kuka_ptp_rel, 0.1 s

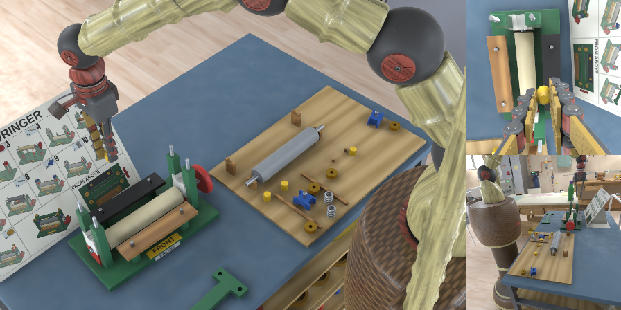R joints -25 37 23 65 0 56 119, 679 306 1119, -1 -1 -100, 100 -5 -1, 16. Torso joints 413. Base. Camera -245 782 2110, 52 -47 -71, -70 -71 -4

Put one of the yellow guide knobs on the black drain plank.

PTP_REL {A1 -0.66, A2 3.12, A3 -0.61, A4 -2.55, A5 0.02, A6 0.03, A7 0.65}
GRIP(9.0)
